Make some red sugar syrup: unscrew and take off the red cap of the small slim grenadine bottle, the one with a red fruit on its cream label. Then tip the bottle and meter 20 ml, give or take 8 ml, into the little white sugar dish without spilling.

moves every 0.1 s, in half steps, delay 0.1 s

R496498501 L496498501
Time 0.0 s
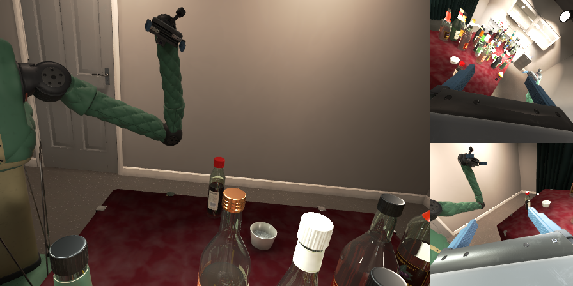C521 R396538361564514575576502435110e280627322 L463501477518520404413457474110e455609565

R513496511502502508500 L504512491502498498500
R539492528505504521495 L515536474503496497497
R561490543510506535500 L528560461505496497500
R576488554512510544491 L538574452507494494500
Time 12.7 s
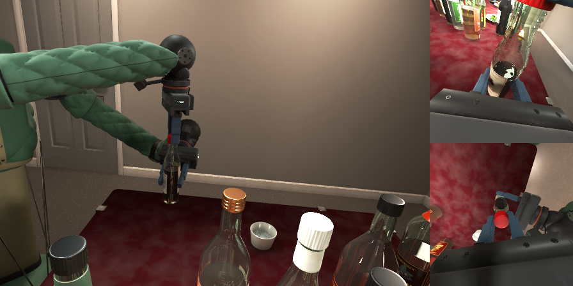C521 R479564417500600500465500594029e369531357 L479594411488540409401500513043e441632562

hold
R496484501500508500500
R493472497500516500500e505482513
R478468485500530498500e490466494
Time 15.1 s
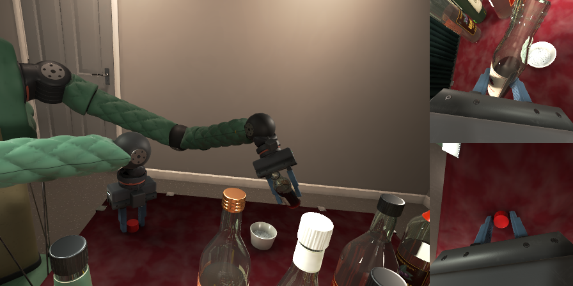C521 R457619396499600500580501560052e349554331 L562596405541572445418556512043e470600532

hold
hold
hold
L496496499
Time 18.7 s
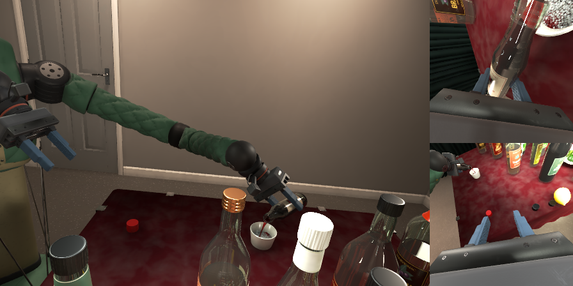C521 R424569383574564479472500404052e302564303 L567607410575562476451576543043e470599534

hold
hold
hold
hold
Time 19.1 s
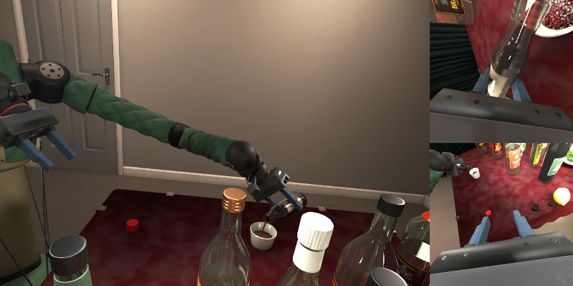C521 R424569383574564479472500404052e302563303 L567607410575562476451576543043e470599534

hold
L496494501
hold
hold
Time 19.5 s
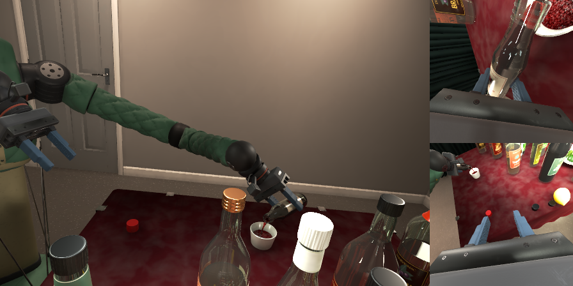C521 R424569383574564479472500404052e302563303 L567607410575562476451576543043e470599534

hold
hold
hold
hold
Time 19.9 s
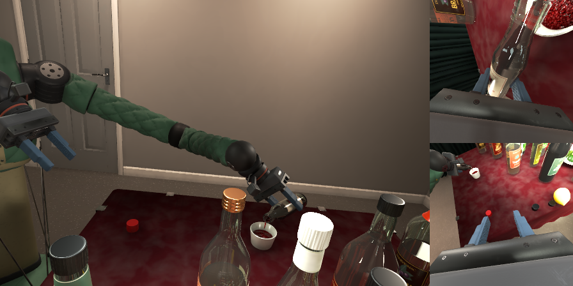C521 R424569383574564479472500404052e302563303 L567607410575562476451576543043e470599534

hold
hold
hold
hold
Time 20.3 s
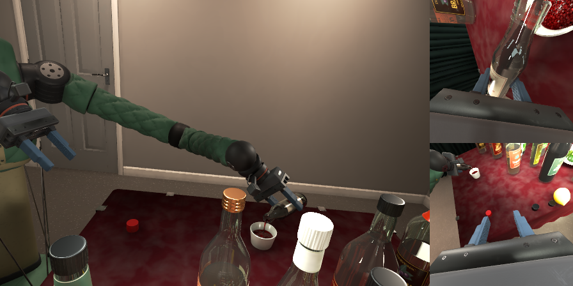C521 R424569383574564479472500404052e302563303 L567607410575562476451576543043e470599534

L496500499490500509500
L493504497482500519500
L491502498477500524500
L491496496475500524500
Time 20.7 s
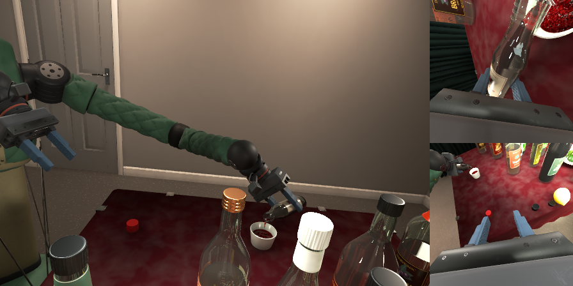C521 R424569383574564479472500404052e302563303 L567609410569566471444574536043e469600535

L491486496474494520500
L487480497471488517500
L481476498469486515500
L478474501469486515500e488528494
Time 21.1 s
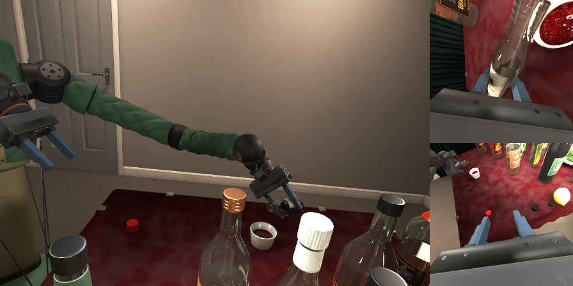C521 R424569383574564479472500404052e302563303 L565607409561569461433571521043e468602535

L472474502471486517500
L466474502469486517500
L462474503469486515500
L456476506471486515500
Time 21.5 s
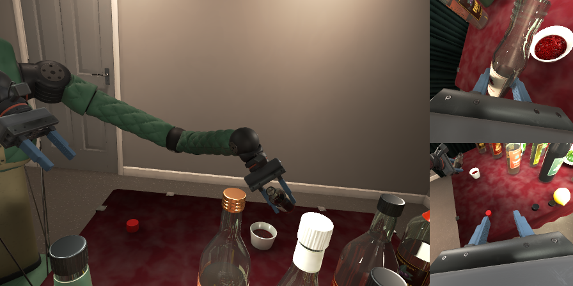C521 R424569383574564479472500404052e302563303 L560603409557566452423564497043e466606538

L450476505471486515500
L444476507469486515500
L438478506469486515500
L436480506469486517500
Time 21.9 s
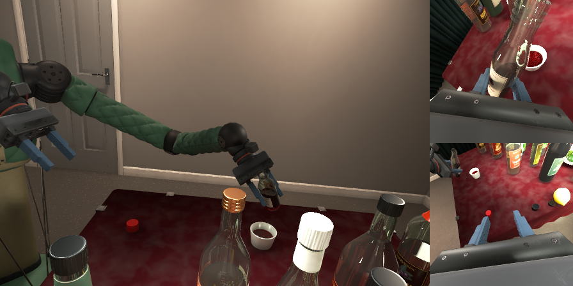C521 R424569383574564479472500404052e302563303 L548598410555560442418549472043e460614545

L432482507469486517500
L430486508471486515500e464554506
L426490509471486515500
L424496509469486515500
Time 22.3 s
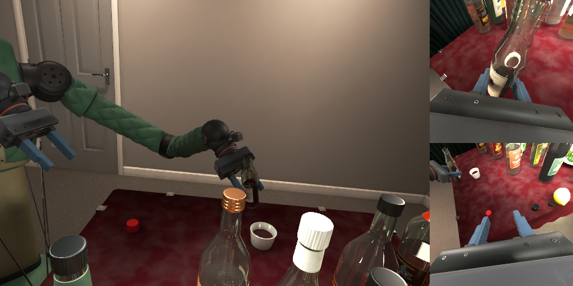C521 R424569383574564479472500404052e302564303 L535596412555554436416533456043e455621549

R496496501 L426502509471486515500
L432512507473486514500
L444522507476488514500
L456530504480492511500
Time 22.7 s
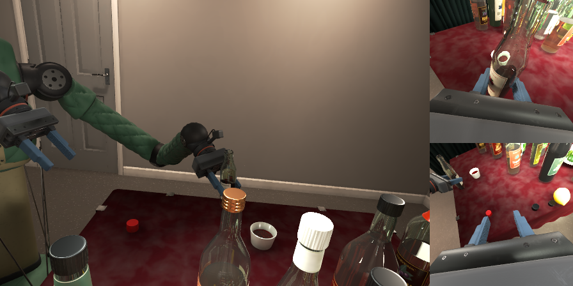C521 R424569383574564479472500404052e302564303 L519598414556544430420509441043e440638551

L472532502487494507500
L486528501493496504500
L492514500
L496502501
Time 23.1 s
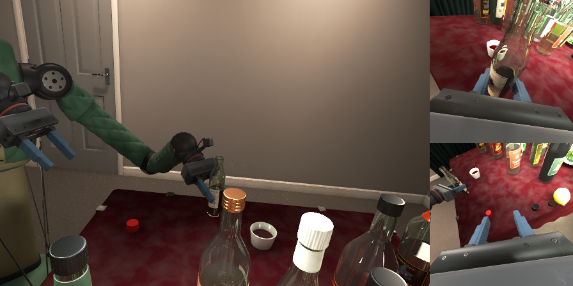C521 R424569383574564479472500404052e302564303 L514604414557541429422500438043e434644551

hold
hold
hold
hold
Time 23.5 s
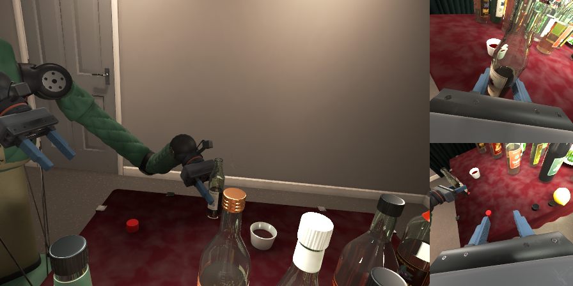C521 R424569383574564479472500404052e302564303 L514605414557541429422500438043e433645551

hold
hold
L498498500500500500536
hold
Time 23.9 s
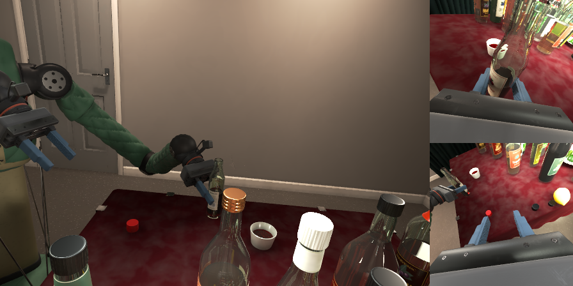C521 R424569383574564479472500404052e302564303 L514605414557541429422500438043e433645551

hold
hold
hold
L496494501
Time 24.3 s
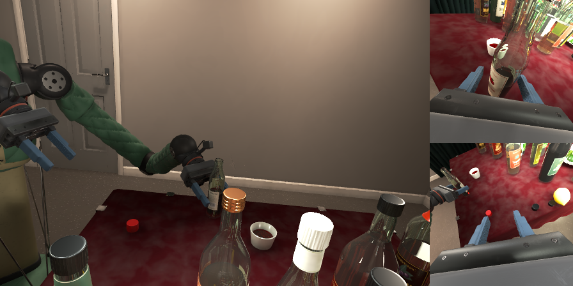C521 R424569383574564479472500404052e302564303 L514605414557541429422500438079e433645551

hold
L489492513
L476488528
L463478543502500502500
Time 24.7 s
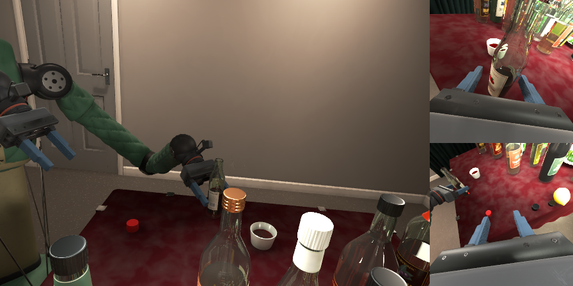C521 R424569383574564479472500404052e302564303 L513605415557541429422500438079e433645552

L453470554505500503500
L450462561508500506500
L450458559512500509500
L454456551514500509500
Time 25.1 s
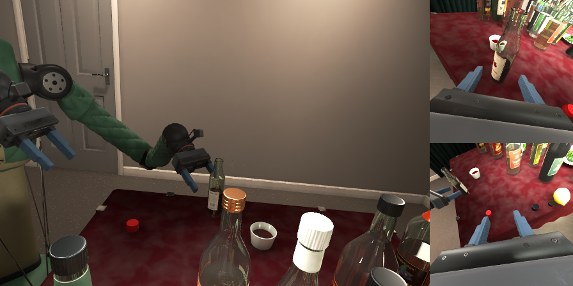C521 R424569383574564479472500404052e302564303 L505599426556545430422500438079e431641563

L461456546515500511500
L470462538513500511500
L476468528512500509500
L483476516
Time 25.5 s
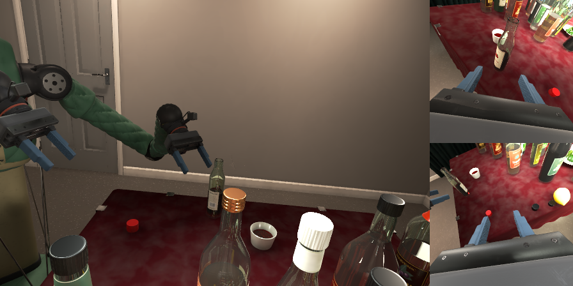C521 R424569383574564479472500404052e302564303 L496591437552556436422500437079e437631571

hold
hold
hold
hold
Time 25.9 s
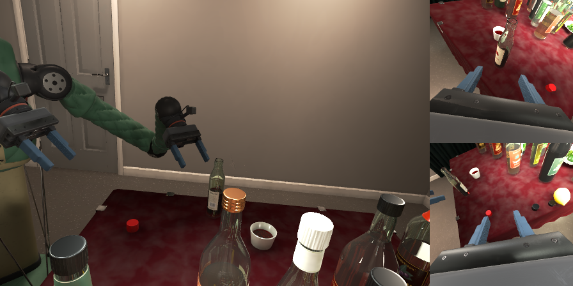C521 R424569383574564479472500404052e302564303 L495589438551559437422500437079e438629571

hold
L496496501
hold
hold
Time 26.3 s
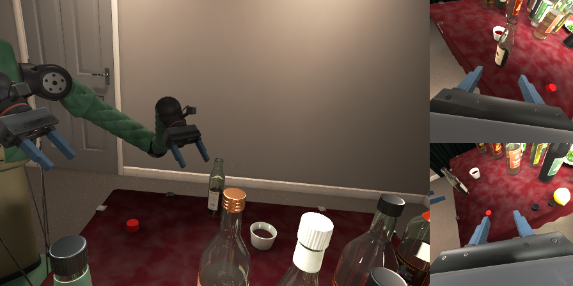C521 R424569383574564479472500404052e302564303 L495589438551559437422500437079e437629571

hold
hold
hold
hold
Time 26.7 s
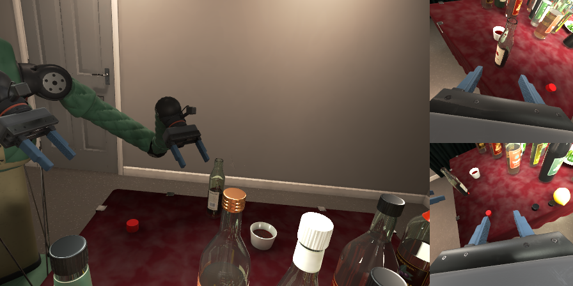C521 R424569383574564479472500404052e302564303 L495589438551559437422500437079e437629571

hold
hold
hold
hold
